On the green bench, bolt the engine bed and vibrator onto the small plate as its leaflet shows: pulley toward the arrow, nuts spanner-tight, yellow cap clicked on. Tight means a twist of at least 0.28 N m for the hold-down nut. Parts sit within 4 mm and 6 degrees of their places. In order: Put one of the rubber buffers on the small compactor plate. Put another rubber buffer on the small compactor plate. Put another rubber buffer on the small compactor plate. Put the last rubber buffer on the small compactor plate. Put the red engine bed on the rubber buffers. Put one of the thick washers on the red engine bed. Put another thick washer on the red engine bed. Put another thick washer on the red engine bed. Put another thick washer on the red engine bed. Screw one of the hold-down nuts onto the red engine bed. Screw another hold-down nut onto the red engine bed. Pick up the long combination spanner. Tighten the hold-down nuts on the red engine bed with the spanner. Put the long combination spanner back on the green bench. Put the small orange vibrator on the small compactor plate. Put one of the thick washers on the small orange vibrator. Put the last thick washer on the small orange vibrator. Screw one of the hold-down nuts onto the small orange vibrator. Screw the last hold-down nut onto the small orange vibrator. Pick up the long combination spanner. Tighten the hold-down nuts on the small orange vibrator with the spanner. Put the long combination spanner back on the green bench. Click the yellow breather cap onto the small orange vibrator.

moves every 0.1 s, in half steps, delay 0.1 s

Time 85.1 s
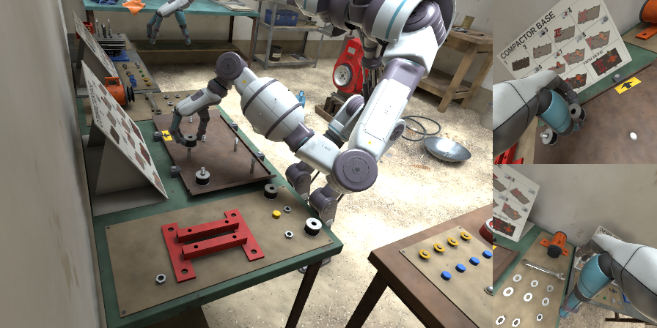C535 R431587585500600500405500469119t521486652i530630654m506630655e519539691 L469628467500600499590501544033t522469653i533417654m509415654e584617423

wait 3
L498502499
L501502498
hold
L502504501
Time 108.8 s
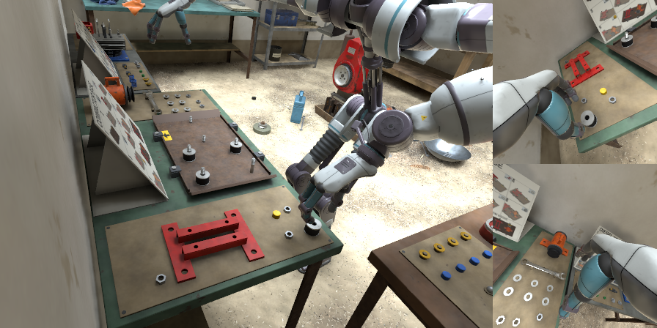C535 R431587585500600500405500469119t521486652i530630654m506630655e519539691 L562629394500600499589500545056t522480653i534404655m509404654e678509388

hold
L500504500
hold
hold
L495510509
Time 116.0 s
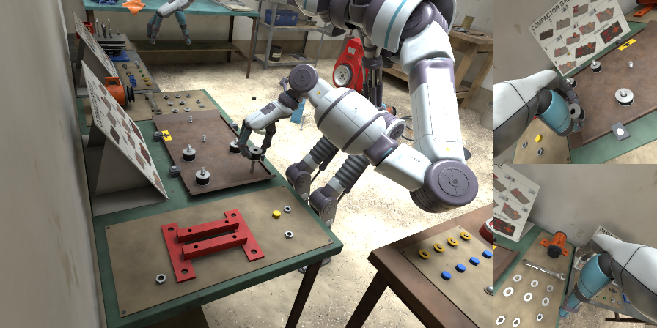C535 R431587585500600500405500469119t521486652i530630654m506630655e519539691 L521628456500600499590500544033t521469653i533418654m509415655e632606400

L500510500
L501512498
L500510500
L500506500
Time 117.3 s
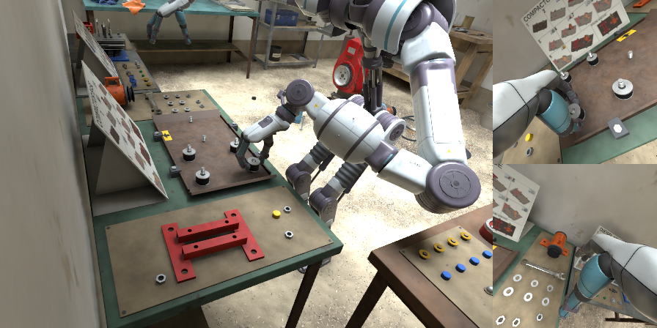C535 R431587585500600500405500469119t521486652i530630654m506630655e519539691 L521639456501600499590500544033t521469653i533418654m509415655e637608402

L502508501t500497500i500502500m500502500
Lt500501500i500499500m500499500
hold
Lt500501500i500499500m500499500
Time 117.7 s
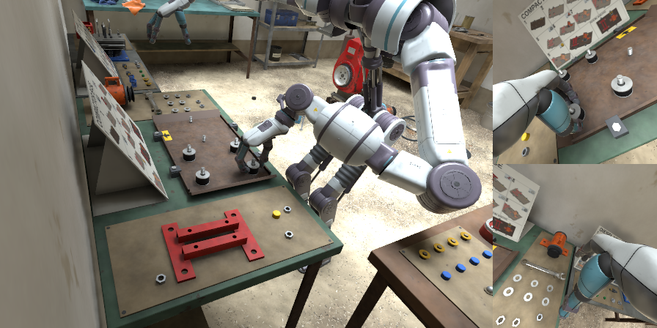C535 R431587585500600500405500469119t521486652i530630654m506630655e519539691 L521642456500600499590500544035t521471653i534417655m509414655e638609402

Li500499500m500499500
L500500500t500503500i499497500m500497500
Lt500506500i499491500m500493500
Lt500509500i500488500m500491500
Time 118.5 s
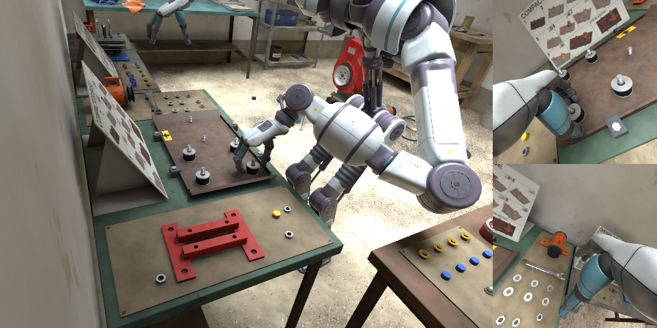C535 R431587585500600500405500469119t521486652i530630654m506630655e519539691 L521642456500600499590500544057t521480653i533404655m509403655e638609402

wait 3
L498486492
L494472483500504500500
L490472469500516500500
L486482455500528500500
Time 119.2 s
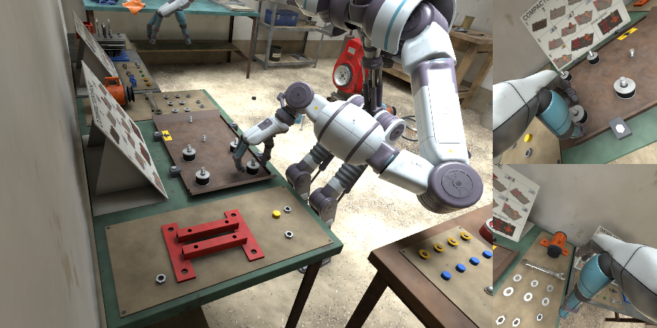C535 R431587585500600500405500469119t521486652i530630654m506630655e519539691 L521639455500600499590500543056t522480653i533403655m509403654e637607401

L482488446502534501500
L481490441502536501500t500502500i500498500m500498500
L480492438502536501500t500505500i500495500m500495500
L480492438502536501500t500509500i500492500m500492500
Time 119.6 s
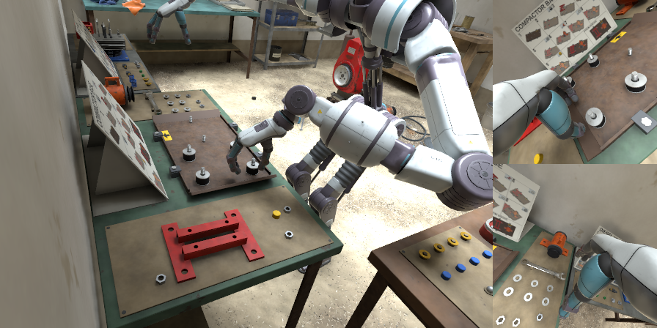C535 R431587585500600500405500469119t521486652i530630654m506630655e519539691 L517636444501600498598500521057t522481653i533403655m509403654e642595393

L480494438502538501500t500511500i500490500m500490500
L478494437502538501500t500512500i500489500m500489500
L478494437503536502500t500511500i500489500m500489500
L480494438503536502500t500510500i500490500m500490500
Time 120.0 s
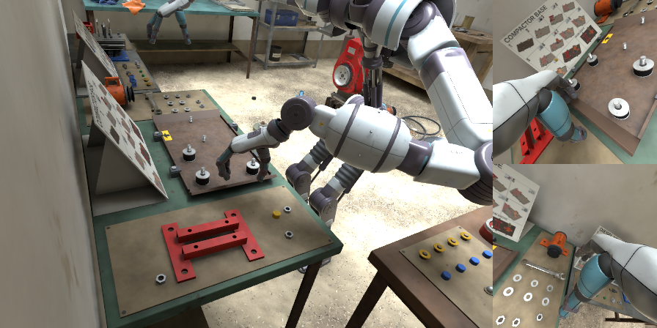C535 R431587585500600500405500469119t521486652i530630654m506630655e519539691 L513634431501600498600499493080t521492653i533392655m509392654e645584388

L480494438501536503500
L479494440501538503500
L479494440500538500500
L479494440500536500500
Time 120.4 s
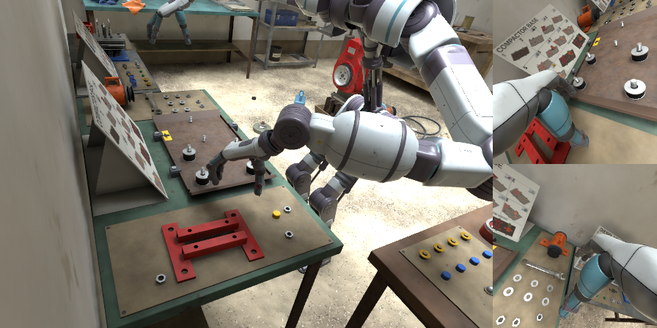C535 R431587585500600500405500469119t521486652i530630654m506630655e519539691 L508633418499600499594500465099t521502653i533382655m509382654e643579385

L479494440500536500500
L479494440500536500500
L479494440500536500500
L479494440500536500500
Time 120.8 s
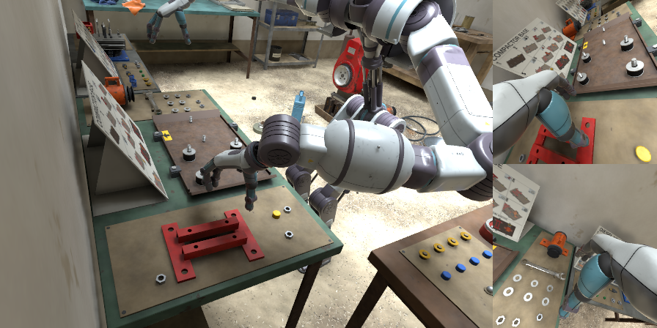C535 R431587585500600500405500469119t521486652i530630654m506630655e519539691 L504632405499600500581501441100t521502653i533382655m509382654e634580385

L479494440498536499500
L481496441498536499500
L480498443498536499500e429494504
L479500447498534499500
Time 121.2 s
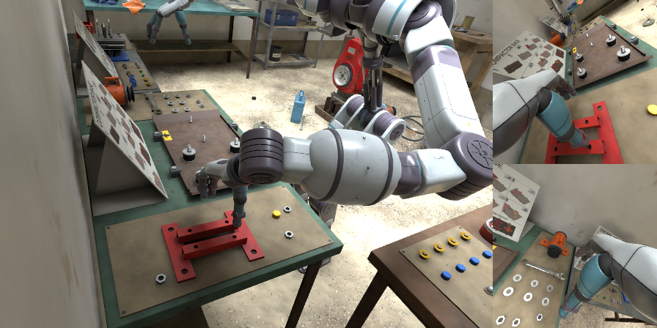C535 R431587585500600500405500469119t521486652i530630654m506630655e519539691 L499630392498600501562501421100t521502653i533382655m509382654e622582386

L483502456498528499500
L487506465497522496500
L493512475497514498500
L496516486497506498500
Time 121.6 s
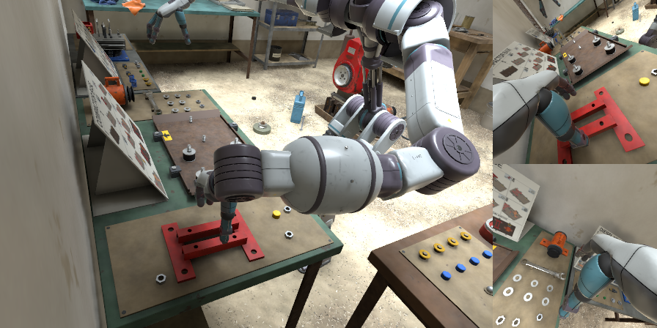C535 R431587585500600500405500469119t521486652i530630654m506630655e519539691 L496631382499600501543502410100t521502653i533382655m509382654e608580388

L500512496
hold
hold
L500502500500500500500
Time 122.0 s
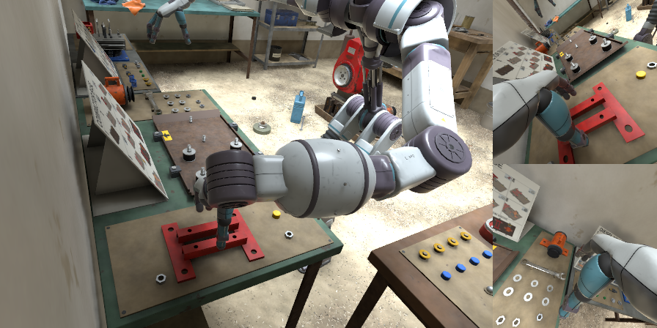C535 R431587585500600500405500469119t521486652i530630654m506630655e519539691 L495633380499600500541500409100t521502653i533382655m509382654e606581388

hold
hold
Le503480490
L500498500e505460482
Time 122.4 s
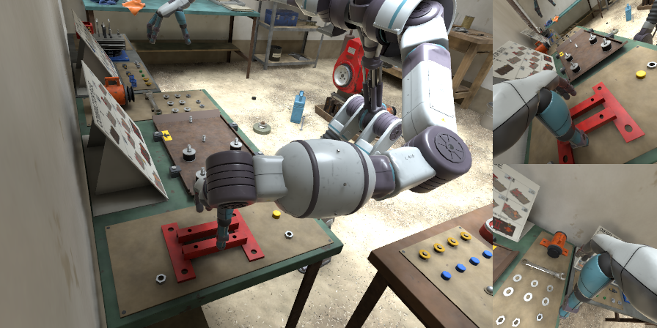C535 R431587585500600500405500469119t521486652i530630654m506630655e519539691 L495633380499600500541500409100t521502653i533382655m509382654e606581388

Le506454481
Le505456482
Le502458485
Le501458487
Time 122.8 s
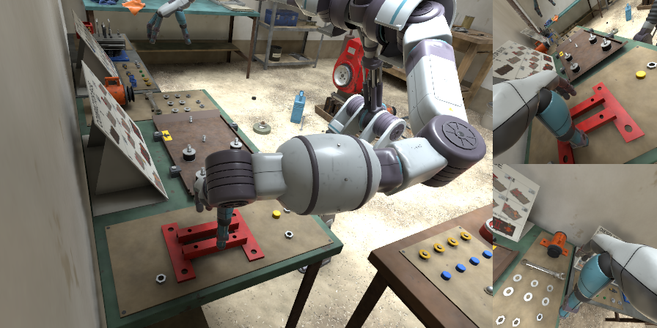C535 R431587585500600500405500469119t521486652i530630654m506630655e519539691 L495633380500600500541500409100t521502653i533382655m509382654e607572385

Le500458488
Le500458488
Le497458489
Le496460491
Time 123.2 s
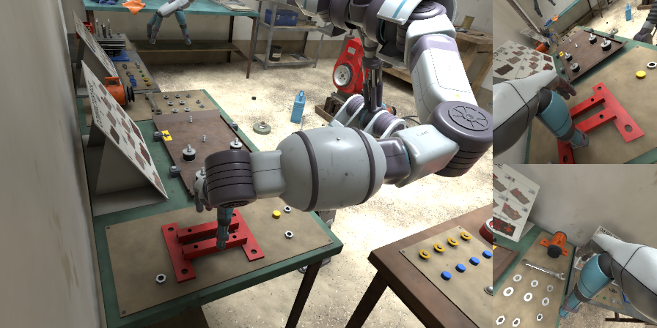C535 R431587585500600500405500469119t521486652i530630654m506630655e519539691 L495633380500600500541500409100t521502653i533382655m509382654e607563382

L498498499e491460492
Le492460493
Le496462495
L501498498
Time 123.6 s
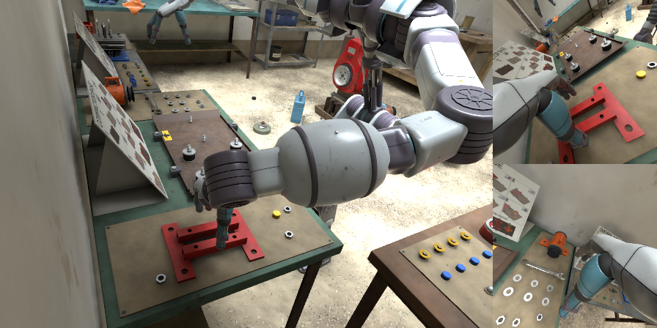C535 R431587585500600500405500469119t521486652i530630654m506630655e519539691 L495633380499600500541501409100t521502653i533382655m509382654e606554380

hold
hold
hold
L500504500
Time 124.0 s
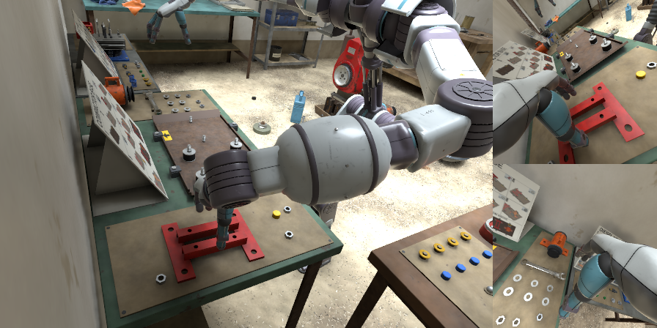C535 R431587585500600500405500469119t521486652i530630654m506630655e519539691 L495633380499600501541501409100t521502653i533382655m509382654e605551380

L502520501498500499500e497500501
L503536502e496506503
L503546502498500499500e495514504
L502546501e493518505
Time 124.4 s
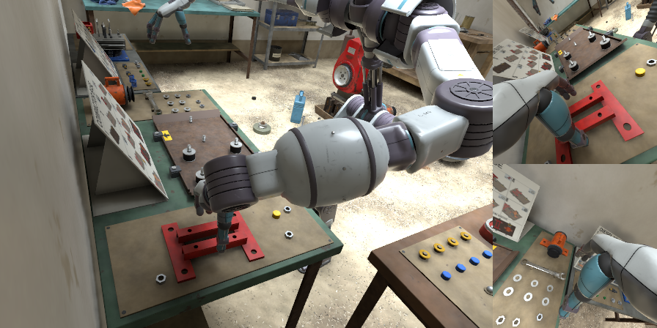C535 R431587585500600500405500469119t521486652i530630654m506630655e519539691 L496637380500600500541500409100t521502653i533382655m509382654e605552380

L502534501
L500520500
L500508500
hold
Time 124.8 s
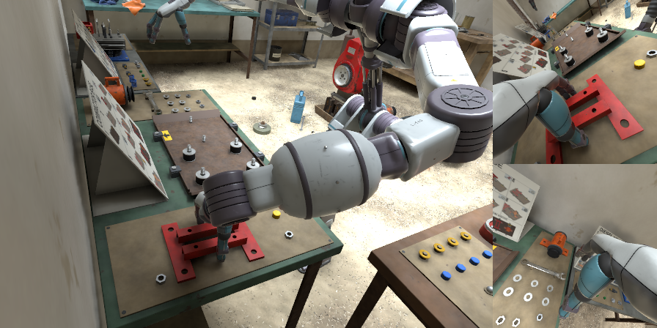C535 R431587585500600500405500469119t521486652i530630654m506630655e519539691 L496644380500600499541499409100t521502653i533382655m509382654e603555381

Lt500498500i500501500m500502500
Lt500495500i500504500m500505500
Lm500505500
Lt500495500i500504500m500505500
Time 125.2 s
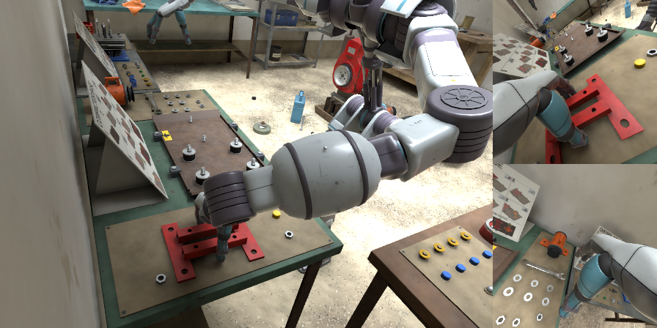C535 R431587585500600500405500469119t521486652i530630654m506630655e519539691 L496645380500600499541499409096t521500653i533383655m509384654e603555381

Lt500496500i500504500m500505500
Lt500496500m500505500
Lt500496500i500504500m500505500
Lt500496500i500504500m500505500
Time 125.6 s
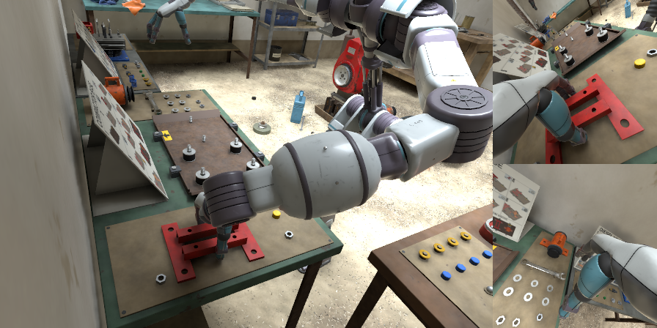C535 R431587585500600500405500469119t521486652i530630654m506630655e519539691 L496645380500600499541499409085t522495653i533389655m509391654e603555381

Lt500496500i501504500m500505500
Lt500496500i501504500m500505500
Lt500496500i500504500m500499500
Lt500496500i500504500m500499500
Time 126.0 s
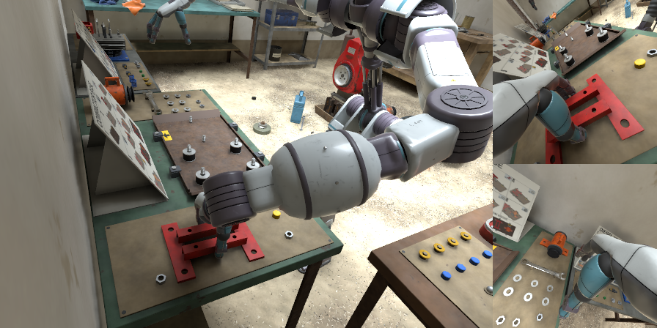C535 R431587585500600500405500469119t521486652i530630654m506630655e519539691 L496645380500600499541499409075t522490653i534393655m509395654e603555381

Lt500501500i500504500
Lt500489500i499505500m500507500
Lt501475497i499512499m500513498
Lt502463494i498517498m499518497
Li499517498
Lt503464493i499519498m499519496
L500494500
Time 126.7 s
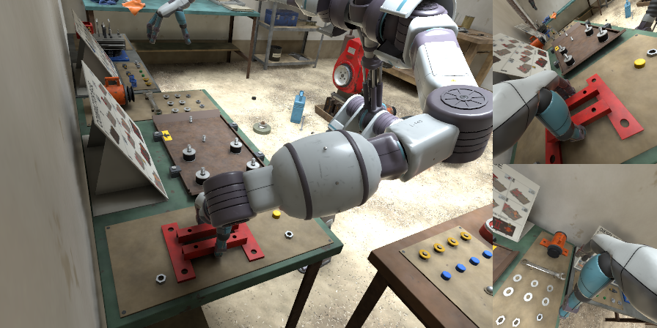C535 R431587585500600500405500469119t521486652i530630654m506630655e519539691 L496645380500600499541499409070t521486653i533396655m509396654e603555381

L500488500
L500480500
L500472500
L499466502
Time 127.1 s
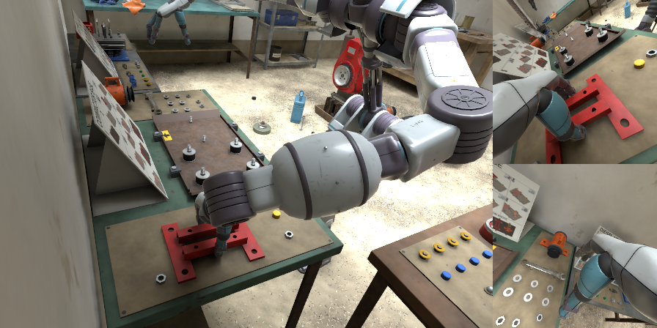C535 R431587585500600500405500469119t521486652i530630654m506630655e519539691 L496644380500600499541499409070t522486653i534396655m509396654e604555381

L499464502
L501456503
L502454501
L512456500e516478493
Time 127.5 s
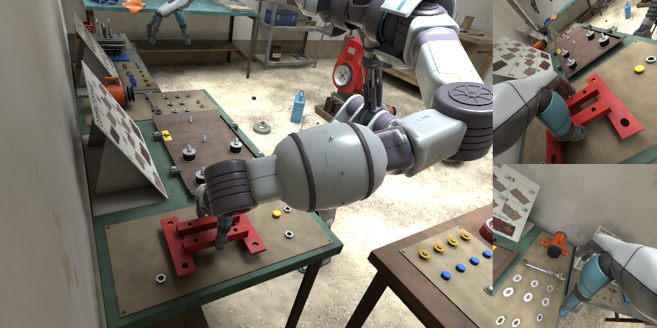C535 R431587585500600500405500469119t521486652i530630654m506630655e519539691 L496637380500600499541499409070t522486653i534396655m509396654e605553380

L522458498e526478491
L525456516500498500500e535478490
L521458544e539480492
L509468569e524484495
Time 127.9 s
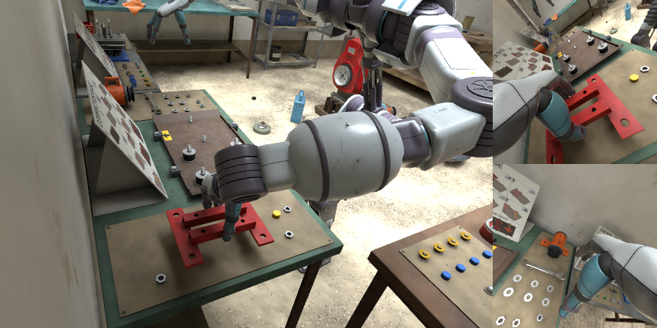C535 R431587585500600500405500469119t521486652i530630654m506630655e519539691 L500630382500600499541499409070t522486653i534396655m509397654e610549379

L494476584e508490498
L485484588t501464493m500519496e496496500
L483486587502498501500e493496501
L484484585e493494501
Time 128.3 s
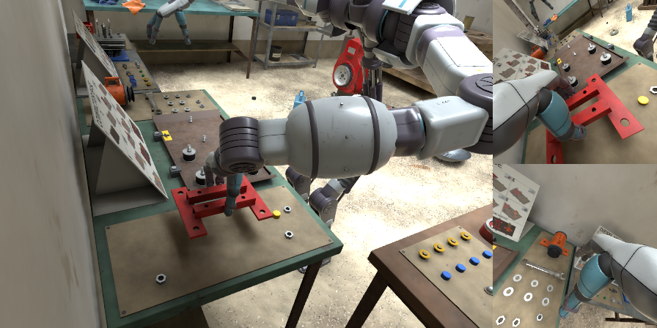C535 R431587585500600500405500469119t521486652i530630654m506630655e519539691 L499628400500600499541499409070t522486653i534396655m509396654e613547378

L487484584e486494501
L486484586e480496503
L483482587500498500500e477496503
L485484588e475496504
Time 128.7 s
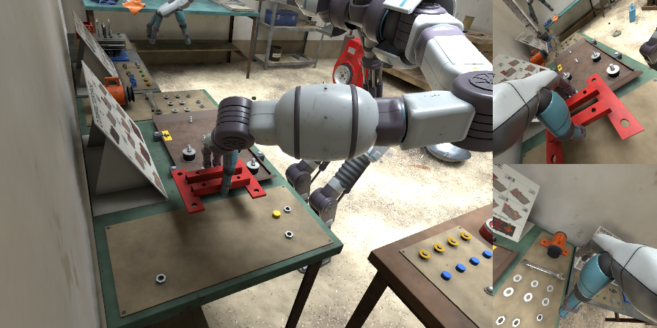C535 R431586585500600500405500469119t521486652i530630654m506630655e519539691 L495626418500600499542499409070t521486653i534396655m509396654e610546378

L486484586e475496504
L484482585e469492506
L487484584e468494507
L486484582502498501500e468494507
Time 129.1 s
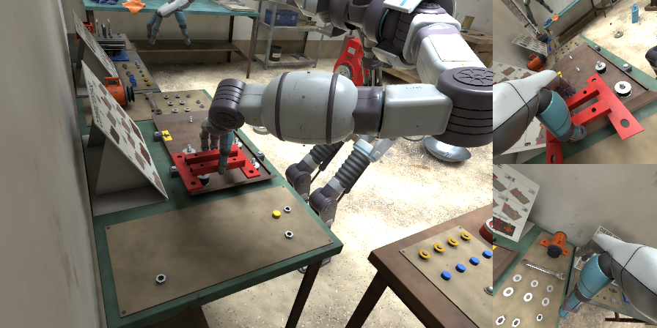C535 R431587585500600500405500469119t521486652i530630654m506630655e519539691 L492625436501600499543498410070t521486653i534396655m509396654e603546380

L486486582e466496508
L489488569e467498509
L489488556e473496508
L495492538e481496505
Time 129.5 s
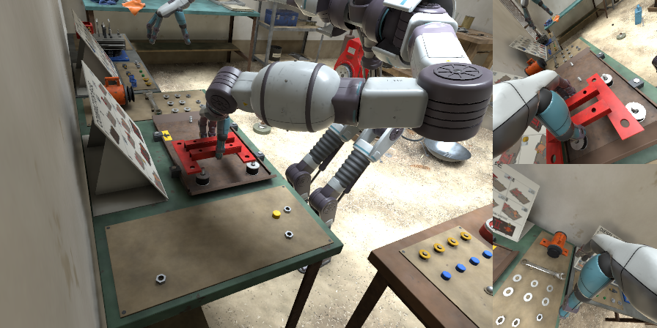C535 R431587585500600500405500469119t521486652i530630654m506630655e519539691 L489624452501600499544499410070t521486653i534396655m509396654e596545382

L497496526e489500503
L499492511e495498502
Le500496500
hold
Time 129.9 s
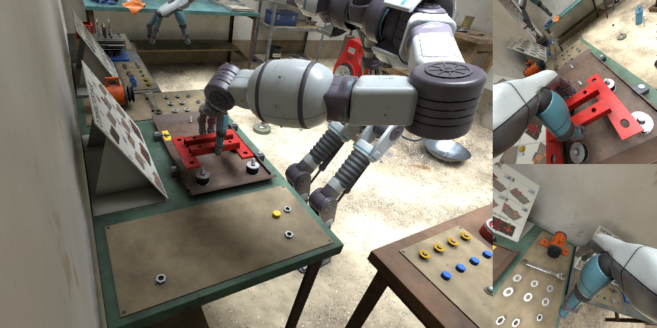C535 R431587585500600500405500469119t521486652i530630654m506630655e519539691 L488625457501600499544499410070t521486653i534396655m509396654e592545383

hold
hold
L502490501499500502500
L503492502
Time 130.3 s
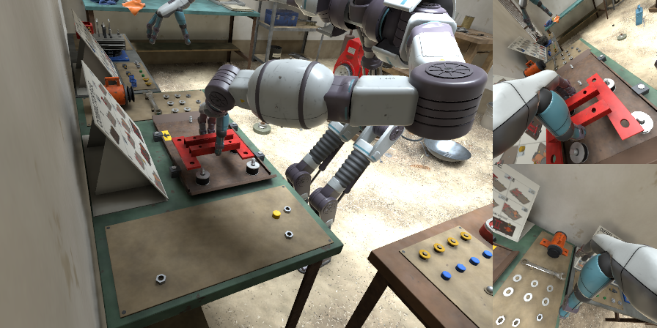C535 R431587585500600500405500469119t521486652i530630654m506630655e519539691 L488625457500600500544499410070t521486653i534396655m509396655e592545383

L510494506499498502500
L517496510
L523496513498500503500
L524498514500500504500
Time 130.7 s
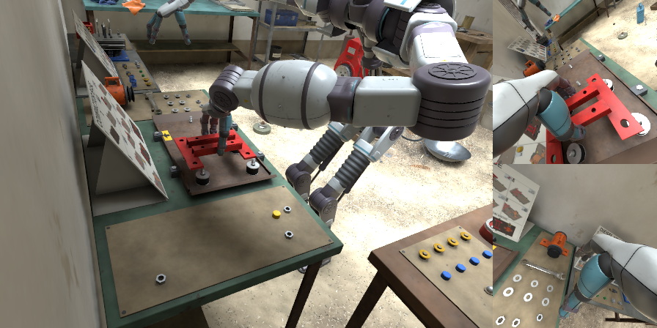C535 R431587585500600500405500469119t521486652i530630654m506630655e519539691 L490626458499600499545499411070t521486653i534396655m509396654e594545382

L524498514
L519498511
L514500508e505496498
L510500506e503496499
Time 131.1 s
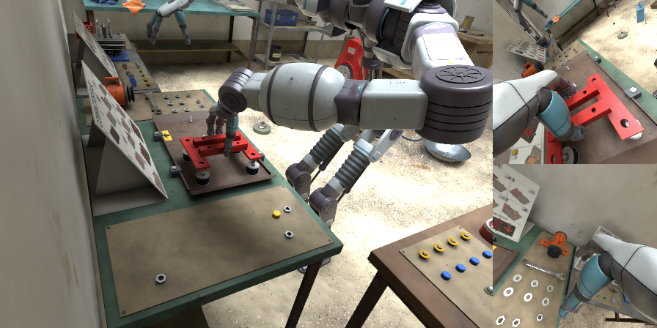C535 R431587585500600500405500469119t521486652i530630654m506630655e519539691 L494627460498600499545500411070t521486653i534396655m509396654e597546381

L505498503e500498500
Le500498500
L502492501
L502490501499500502500
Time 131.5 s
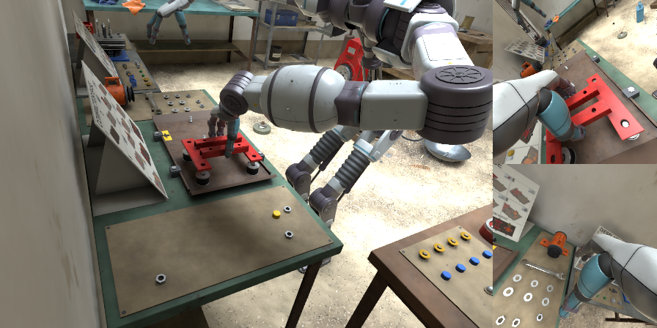C535 R431587585500600500405500469119t521486652i530630654m506630655e519539691 L495629461498600499545500411070t521486653i534396655m509396654e598546381

hold
Lt503464493
L502492501
L502496501
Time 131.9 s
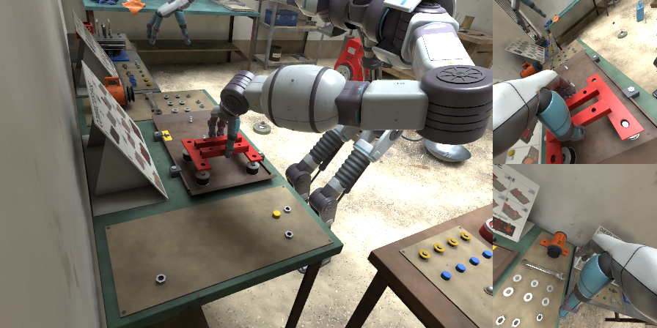C535 R431587585500600500405500469119t521486652i530630654m506630655e519539691 L495629461497600498545500410070t522486653i534396655m509396654e598546381

L502500501
L500502500
L501502503
L501500503
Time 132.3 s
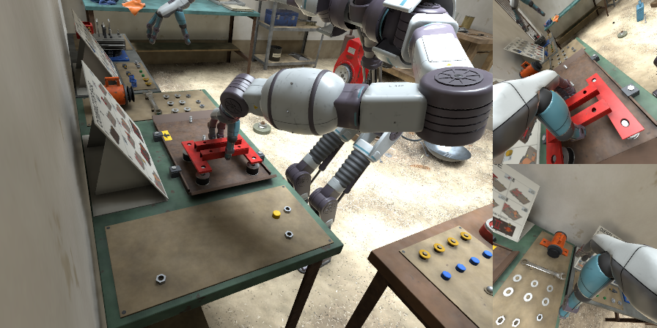C535 R431587585500600500405500469119t521486652i530630654m506630655e519539691 L495631461497600498545500411070t522486653i534396655m509396654e598547381

L502500501
L500500500
L502500501
L502500501
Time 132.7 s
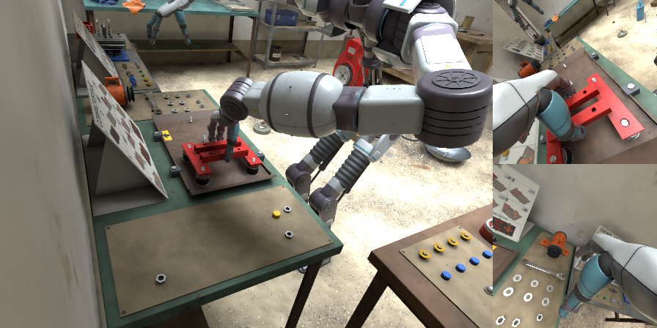C535 R431587585500600500405500469119t521486652i530630654m506630655e519539691 L495633461497600498545500411070t522486653i534396655m509396654e597548382

L502500501
L502500501
L502500501e497498501
L502500501e497498501
